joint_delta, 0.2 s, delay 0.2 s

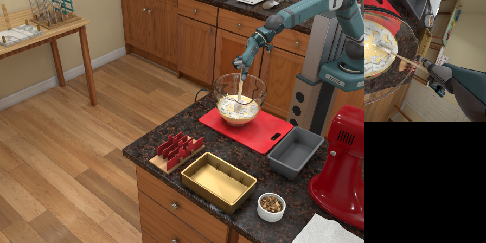R joints 95 31 73 21 -78, -35 -735 1197, -64 -53 -55, 73 -65 -21, 0, tips 66 95 79, 23 46 58, 5 45 53. Torso joints 642. Base. Camera 968 -1634 1915, -66 45 -60, 55 83 1

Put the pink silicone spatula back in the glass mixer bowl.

R503466474571498500t499501500i500502497m500503499 B500500500
